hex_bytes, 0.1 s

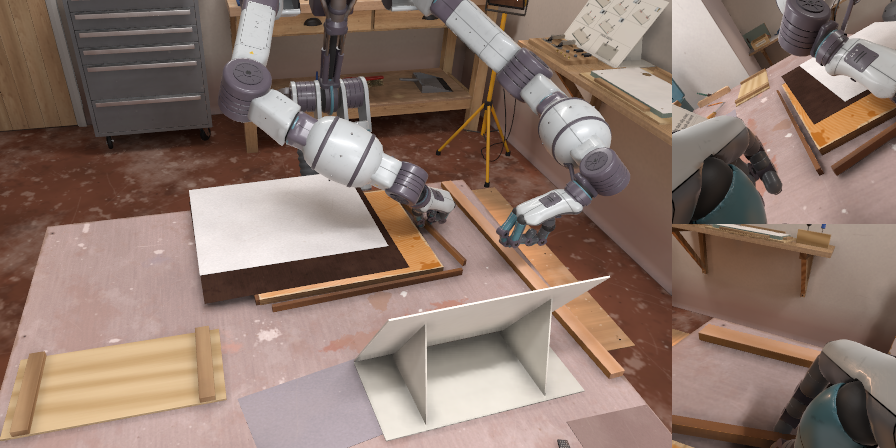R 265 895 1293, -10 93 37, 97 1 25, 0, tips 21 45 153, 25 69 155, 9 56 79. L 449 818 1083, -16 99 3, 94 14 31, 19, tips 24 -30 133, 25 -86 136, 9 -54 92. Base. Camera 1678, 1 57 82, 100 -2 0

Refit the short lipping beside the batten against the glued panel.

7F8800812800800800FFF800800800800800800800800800800800800800800800D54800800800800800800800800800800800800
